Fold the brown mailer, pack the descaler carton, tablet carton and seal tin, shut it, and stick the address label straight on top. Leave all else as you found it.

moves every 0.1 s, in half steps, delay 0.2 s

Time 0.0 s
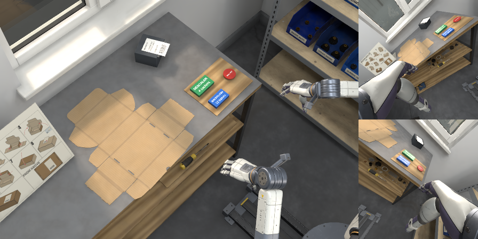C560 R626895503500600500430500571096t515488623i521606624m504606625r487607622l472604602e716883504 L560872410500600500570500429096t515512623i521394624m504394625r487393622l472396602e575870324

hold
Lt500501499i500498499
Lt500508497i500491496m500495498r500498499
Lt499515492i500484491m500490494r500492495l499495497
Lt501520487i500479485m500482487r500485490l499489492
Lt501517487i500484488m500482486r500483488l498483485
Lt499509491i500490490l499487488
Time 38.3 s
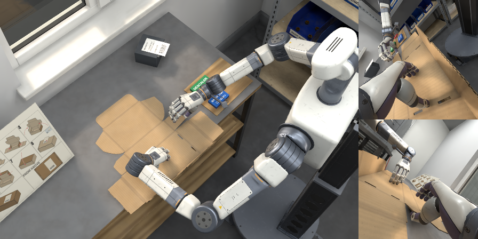C560 R506921498443571459443429459046t515517624i521577625m504577625r488577622l473580609e615874557 L484927445493599508430500428083t515502624i521402625m504406625r488404622l473405607e529876375

Rt500501500e514524486
Rt500500501e512524484 Lt500496500
Re514526482 Lt501492501i500505501m500501501
Re512526480 Li500506501
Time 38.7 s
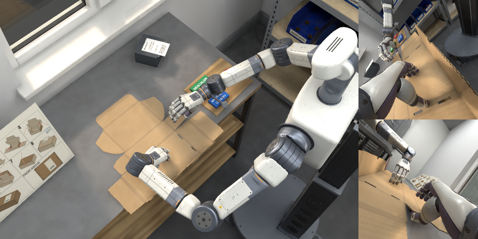C560 R506921498443571459443429459046t515517624i521577625m504577625r488577622l473580609e618879555 L485926445493599508430500428083t515502625i521403625m504405625r488404622l473405607e529876375

Re512526478 Lt500493501i500506501m500501500
Re512526474
R496504500500500500500t500502499e512530472
Re512530468 Li499505501
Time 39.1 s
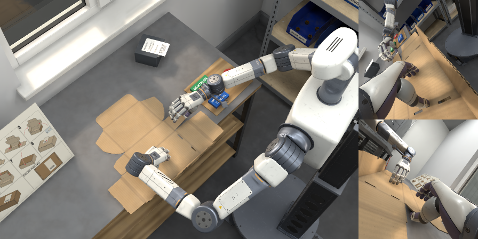C560 R506921498443571459443429459047t515515625i521577625m504577625r488577622l473580609e621884551 L484926445492599508430500428083t515502625i521403625m504405625r488404622l473405607e529876375

Rt500502499e513532462 Lt500494501
Re510528464
hold
hold
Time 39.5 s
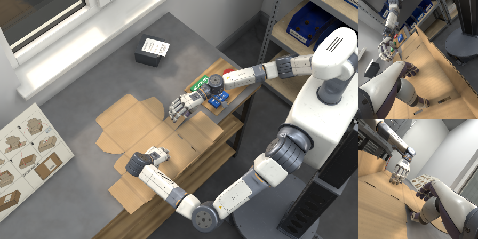C560 R506921498443570458443429459046t515517624i521577625m504577625r488577622l473580609e624890544 L484926445492599508430500428083t515502625i521402625m504406625r488404622l473405607e529876375

Lt501493501
Li500506501
hold
R488494496500498498500t500503500i500499500r500495500l500495500
R476476488500494498500t501509499i500496500m500498500
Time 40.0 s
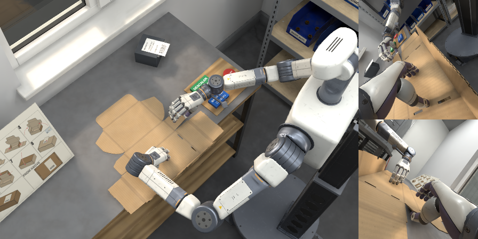C560 R506921498442571459443429459045t515517624i521577625m504577625r488577622l473580609e625892541 L484926445492599508430500428083t515502625i521402625m504406625r488404622l473405607e529876375

R466466480502494498500t501516497i500492499m500496499
R462466474504496496500t502525494i500488498m500494499
R460476469506498492500t500513497i500495499m500497499
R458484465506498492500t499489502i500504501m500500501r500501500l500501500
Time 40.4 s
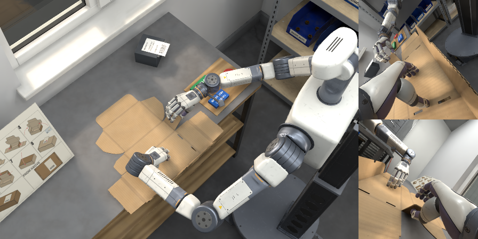C560 R502916494445572457444430456032t516526623i521571625m504575624r488573622l473575609e620889543 L484926445492599508430500428083t515502625i521402625m504406625r488404622l473405607e529876375

R458496463506498492500t498480504
R458508463506498492500t499481503e452482475
R462518466506498492500t500488501
R466526470506500492500
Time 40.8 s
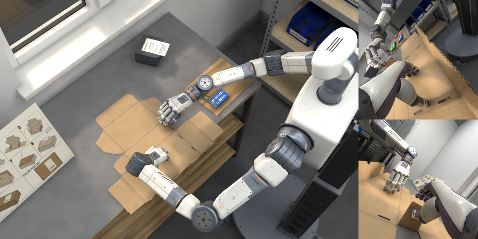C560 R494913487449576460441435452037t515521624i521572625m504574625r488573622l472576609e609882544 L484926445492599508430500428083t515502625i521402625m504406625r488404622l473405607e529876375

R470530476506500494500t500497500
R476532482504500494500t500501500
R484522488504500494500t500504500
R490510494504498494500t501505500
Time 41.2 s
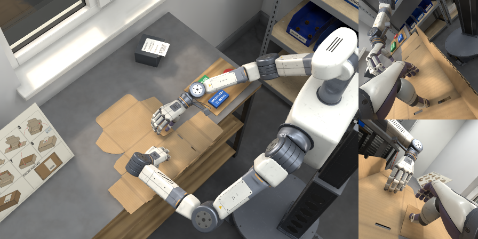C560 R488918481454580463438441449046t514512625i521573625m504574625r488574622l472576609e600880537 L484926445492599508430500428083t515502625i522402625m504406625r488404622l473405607e529876375

R498496502508498490500t501506500i500499500m500498500r500499500l500499500
R506484512512496486500t500506500
R512478518516494482500t500506500i500496500m500495500r500494500l500495500
R518482520518494476500t500505500i500496500l500495500
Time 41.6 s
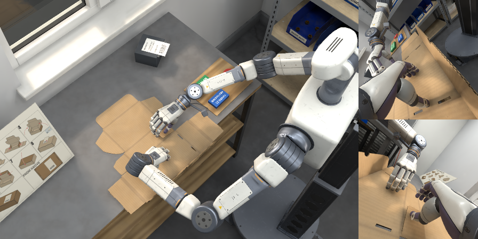C560 R488918481459585466435447446039t515518625i521572625m504573625r488573622l472575609e597876537 L484926445492599508430500428083t515502625i522402625m504406625r488404622l473405607e529876375

R518490522520494474500t500505500i500496500m500495500r500495500l500495500
R516496522522496476500t500505500i500496500l500497500
R514500516522496476500t500505500i500496500m500495500r500494500l500495500
R510502510522496474500t500505500i500496500m500495500l500495500
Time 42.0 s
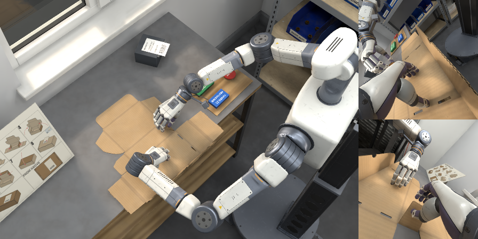C560 R493915486475594477430466437028t515525625i521568625m504567625r488567622l472570609e592860546 L484926445492599508430500428083t515502625i522402625m504406625r488404622l473405607e529876375

R504504506524496474500t500505500i500496500l500496500
R500504506526498474500t500505499i500498500m500499500
R500504504528498474500t501515496i500493498m500497499
R500506502528498474500t500505499i500498500m500499500e469480456
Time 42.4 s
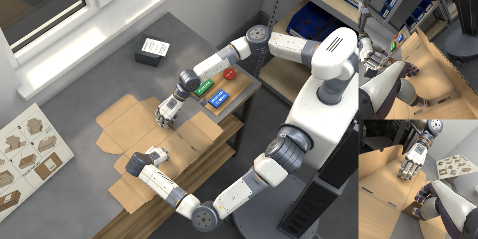C560 R496915488493600494428490431017t515530625i521563625m504562625r488562622l472564609e586849546 L484926445492599508430500428083t515502625i522402625m504406625r488404622l473405607e529876375

R498504502520498480500t501510497i500495499m500497499
R496504502510500490500t499493502i500502501m500501501
R496502502t499493502
hold
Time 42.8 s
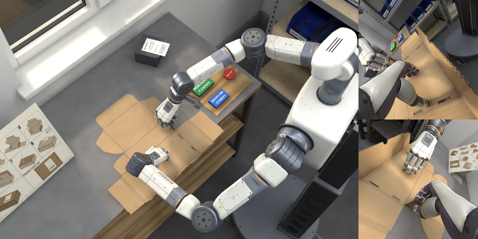C560 R497915490508599510429513431004t516540622i521558624m504560624r488562622l472564609e579844538 L484926445492599508430500428083t515502625i521402625m504406625r488404622l473405607e529876375

Rt500503501i500496501m500495500r500494500l500495500
Rt500505500i500496500
Rt500506500i500494500m500494500r500494499l500495500
Rt500506500i500493500m500495500r500494499l500495500
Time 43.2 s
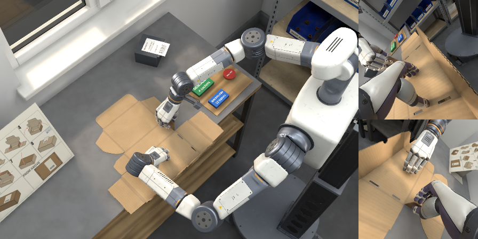C560 R497915490509599511429514431009t515535625i521559626m504559626r488559622l472561609e579843537 L484926445492599508430500428083t515502625i522402625m504406625r488404622l473405607e529876375

Rt500505500m500495500r500495500l500495500
Rt501508497i500496498m500498499r500495500l501493500
Rt503524489i499489494m500495497r500497499
Rt505537479i499482490m501492494r501495497
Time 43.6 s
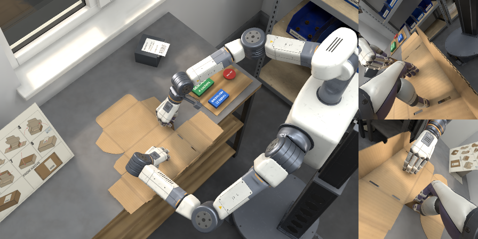C560 R497915490508599511429514431000t515538626i521553626m504553626r487553622l472555609e579843537 L484926445492599508430500428083t515502625i521402625m504406625r488404622l473405607e529876375

Rt506539476i499480489m501490494r501493497
Rt506538477i499479489m501489494r501493497l501498499
hold
hold
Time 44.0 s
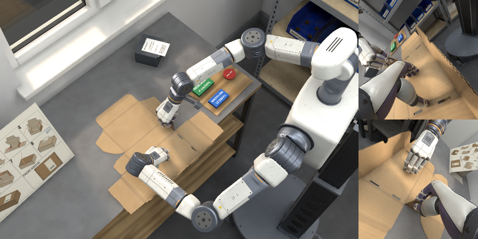C560 R497915490508599511429514431000t515541624i520553625m505553625r487553622l472551610e579843537 L484926445492599508430500428083t515502625i522402625m504406625r488404622l473405607e529876375

Ri498479490l500499500
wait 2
R496502498
Rt505538478i499479489r502492496l501498499
hold
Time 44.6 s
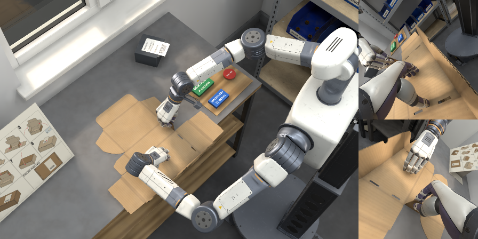C560 R497915490508599511429514431000t515541624i520553625m506553625r487553622l472550609e579843537 L484926445492599508430500428083t515502625i522402625m504406625r488404622l473405607e529876375

hold
Re504514500
Re510530500
R498502500e512540498
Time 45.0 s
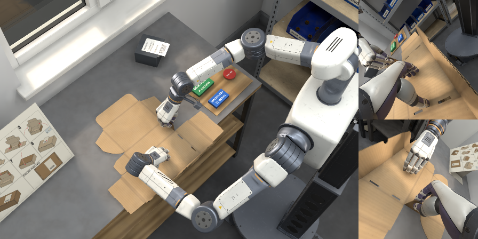C560 R497915490508599511429514431000t515541624i521552625m506553625r488552622l472549609e579843537 L484926445492599508430500428083t515502625i522402625m504406625r488404622l473405607e529876375

Re514542496
Rm499490495r501493497l502500500e512542492
Re510540488
hold
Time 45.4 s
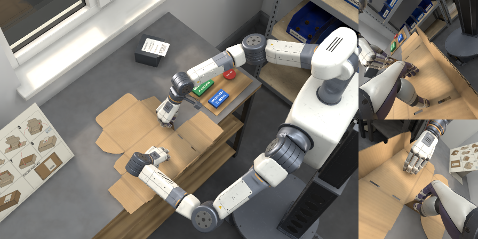C560 R497915490508599511429514431000t515541624i521552625m506553625r488552621l472549609e581851537 L484926445492599508430500428083t515502625i522402625m504406625r488404622l473405607e529876375

hold
R500502504494502506500t504534482i499482491m501491496r501494497
R504500508488502512500t502517493i499491496m500496498r500497499l501500500
R506494510486500512500t500499500i501500500m500501500r500501500l500501500
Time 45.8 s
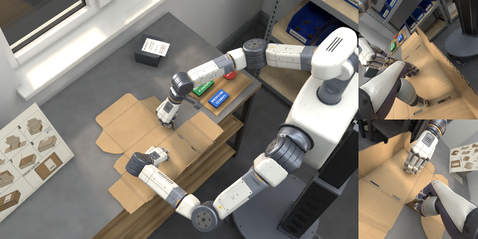C560 R497915490508599511429513431000t515541624i521552625m504553625r488552622l473550609e582856535 L484926445492599508430500428083t515502625i522402625m504406625r488404622l473405607e529876375

R504484510486500512500t500498500i501503500m500503500r500502500l500503500
R502470508488502510500t500496500i500504500m500504500r500504500l500504500
R506462508490502508500t500488500i500513500m500512500r500510499l499516501
R508460512488502512500t500484500i500516500m500514500r500513500l500517501
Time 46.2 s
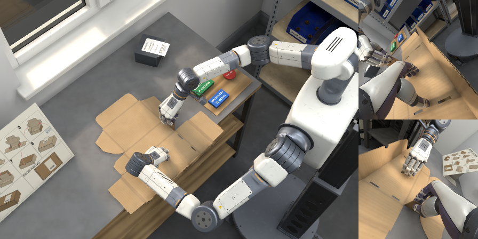C560 R499913491498600501428499430002t515538624i521555625m504555625r488554622l472551609e588859542 L484926445492599508430500428083t515502625i522402625m504406625r488404622l473405607e529876375

R512460516484502514500t500488500m500512500r500510500l500514500
R514462520480502518500r500509500l501508499
R516462520478502520500l501505499
R518466520478502520500
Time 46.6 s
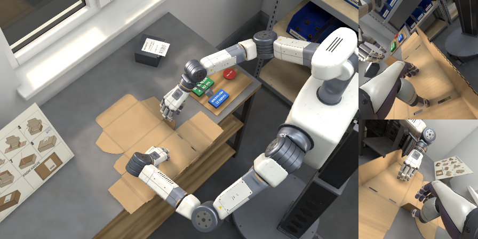C560 R501903493488599491428485432032t515523624i521571625m504570625r488567622l472569610e595860550 L484926445492599508430500428083t515502625i521402625m504406625r488404622l473405607e529876375

R514472518480502518500l500502500
R508482514486502512500
R502492506492500506500
hold
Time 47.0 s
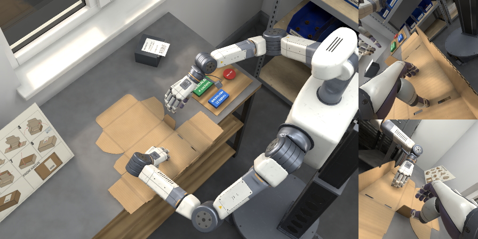C560 R505895497474594477431465437034t515522624i521571625m504571625r488572621l473573609e606865558 L484926445492599508430500428083t515502625i521402625m504406625r488404622l473405607e529876375

R496502500
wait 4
R494506502
hold
hold
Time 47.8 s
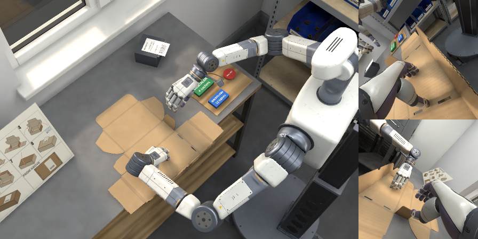C560 R506894497472593475432462438034t515522624i521571625m504571625r488572621l473573609e608866559 L484926445492599508430500428083t515502625i521402625m504406625r488404622l473405607e529876375

hold
hold
R496502496498498500500e500494504
R498500488496496502500
R500496482496494504500
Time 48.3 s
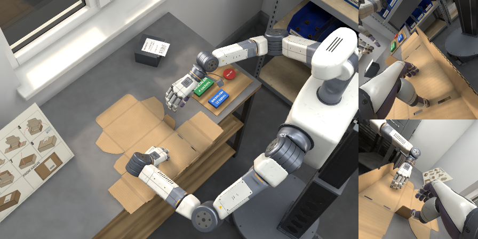C560 R505895497472593475432462438034t515522624i521571625m504571625r488572621l473573609e608866558 L484926445492599508430500428083t515502625i521402625m504406625r488404622l473405607e529876375

R502492474494490506500e500502498
R502488468490488508500e498500498
R505486462488486510500e498504496
R507482456486484512500e498506494
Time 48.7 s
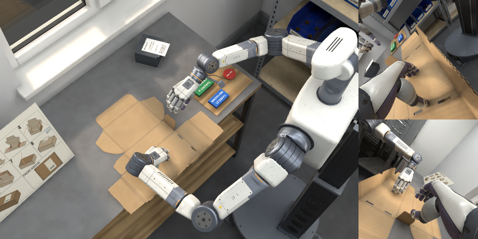C560 R506893493470590469437457435034t515522624i521571625m504571625r488572621l473573609e608866558 L484926445492599508430500428083t515502625i521402625m504406625r488404622l473405607e529876375

R509478452484484514500e498506494
R507472452482486516500e498506494
R503464452480488520500e496508492
R495458456480492522500e494508490
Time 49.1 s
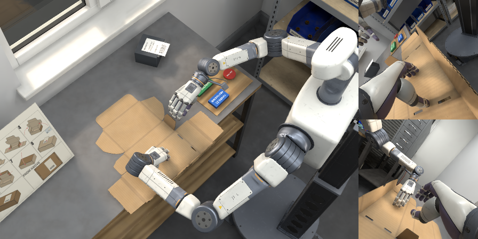C560 R509887482465583456449444434034t515522624i521571625m504571625r488572621l473573609e607867558 L484926445492599508430500428083t515502625i521402625m504406625r488404622l473405607e529876375

R485452460480498526500e492506488
R470444464478506530500e488504486
R456440475480514532500e484502484
R444444489484524530500e482500484
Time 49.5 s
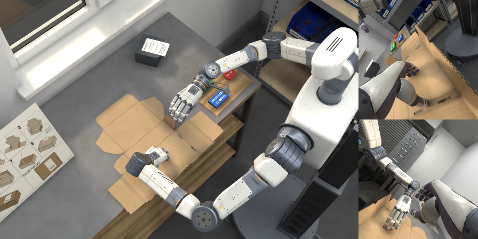C560 R507876472453568444464427442034t515522624i521571625m504571625r488572621l473573609e606868556 L484926445492599508430500428083t515502625i521402625m504406625r488404622l473405607e529876375

R436450501490532526500e480500482
R434464509496538518500e478500480
R434480515502540510500e478498480
R438498519508540502500e478498478
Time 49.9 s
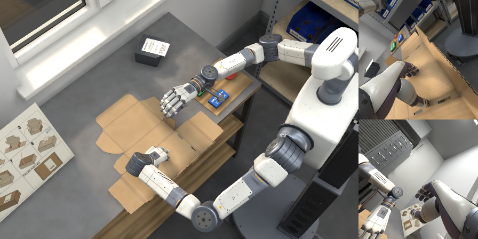C560 R495864471431551449471415456034t515522624i521571625m504571625r488572621l473573609e602867552 L484926445492599508430500428083t515502625i521402625m504406625r488404622l473405607e529876375

R446516517516538494500e478498478
R456534515522534486500e478496478
R468550512528528478500e478494478
R480560510534522470500e478494478
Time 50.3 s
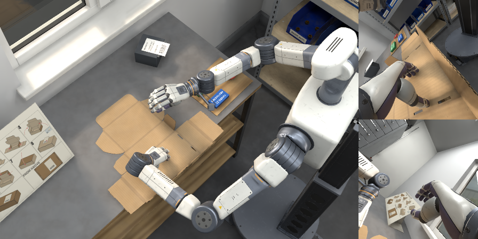C560 R483864476420554474458419459034t515522624i521571625m504571625r488572621l473573609e597866548 L484926445492599508430500428083t515502625i521402625m504406625r488404622l473405607e529876375

R492568510536514462500e478490480
R504566512535506458500e480486486
R512558520531502456500e484482494
R518546530521498456500e488478502
